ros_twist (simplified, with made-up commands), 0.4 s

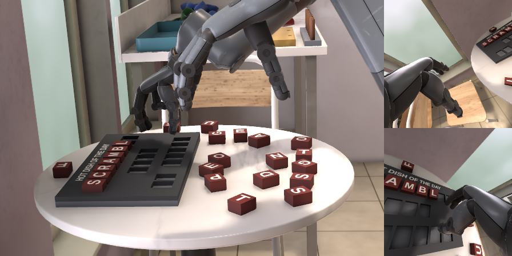R 558 -396 58, 1 -1 -100, 84 -54 1, 52, tips 17 12 124, 27 81 125, 6 81 125, -13 40 66. L 426 100 236, 0 0 -100, -100 0 0, 96, tips 17 13 122, 29 -106 123, 6 -107 125, -18 -107 121. Base. Camera 468 873 419, 2 -96 -28, -100 0 -6

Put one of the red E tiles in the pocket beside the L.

right_twist: {linear: {x: -0.261, y: -0.075, z: 0.002}, angular: {x: 0.01, y: -0.01, z: -1.55}}
right_gripper: {position: 0.052}
right_thumb: {thumb_x: 0.000, thumb_y: 0.000, thumb_z: 0.000}
right_index: {index_x: 0.000, index_y: 0.000, index_z: 0.000}
right_middle: {middle_x: 0.000, middle_y: 0.000, middle_z: 0.000}
right_ring: {ring_x: 0.000, ring_y: 0.000, ring_z: 0.000}
left_twist: {linear: {x: 0.000, y: 0.000, z: 0.000}, angular: {x: 0.00, y: 0.00, z: 0.00}}
left_gripper: {position: 0.096}
left_thumb: {thumb_x: 0.000, thumb_y: 0.000, thumb_z: 0.000}
left_index: {index_x: 0.000, index_y: 0.000, index_z: 0.000}
left_middle: {middle_x: 0.000, middle_y: 0.000, middle_z: 0.000}
left_ring: {ring_x: 0.000, ring_y: 0.000, ring_z: 0.000}
cmd_vel: {linear: {x: 0.000, y: 0.000}, angular: {z: 0.000}}
